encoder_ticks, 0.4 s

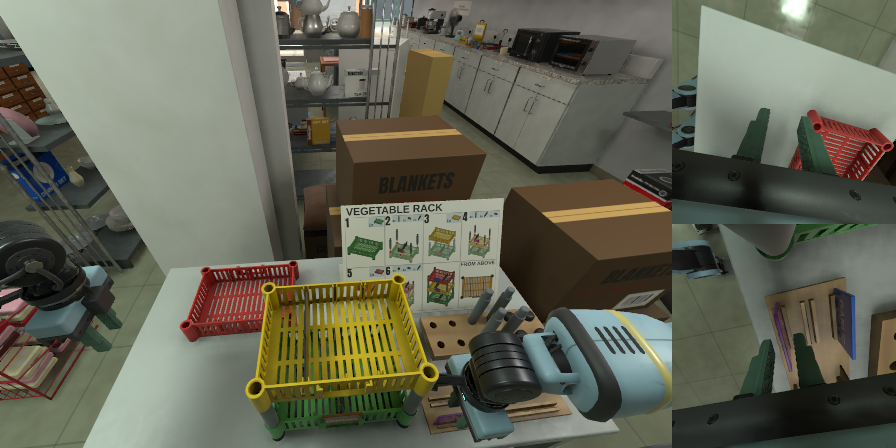R joints 84 62 -106 133 54 -73 -10, 285 -257 67, 1 -1 -100, 100 -2 1, 22. L joints 98 66 -88 106 -96 84 -47, 451 365 194, -1 0 -100, 100 4 -1, 32. Torso joints 468. Base. Head -7 40. Camera 157 -11 656, 76 -10 -64, -13 -99 0
3003,2751,845,3565,2661,1215,1934,22,3164,2794,1045,3258,957,3009,1516,32,468,0,0,2048,1965,2502

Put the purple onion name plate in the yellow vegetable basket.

2990,2745,841,3551,2647,1226,1935,22,3164,2794,1045,3258,957,3009,1516,32,468,0,0,2048,1965,2503
